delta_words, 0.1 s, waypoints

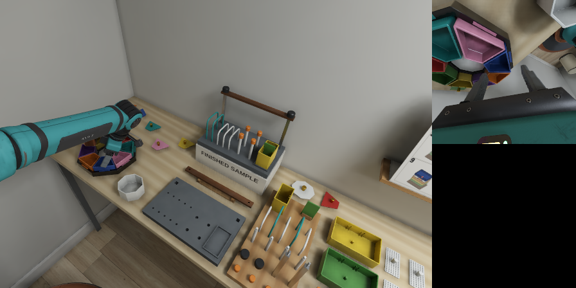R -388 680 630, -50 86 -11, 21 0 -98, 71. Base. Camera 764, 5 68 73, 100 -7 0

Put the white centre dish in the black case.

R right 21 up 3 near 18 tipaway 1 ccw 1 tipright 5 open 8
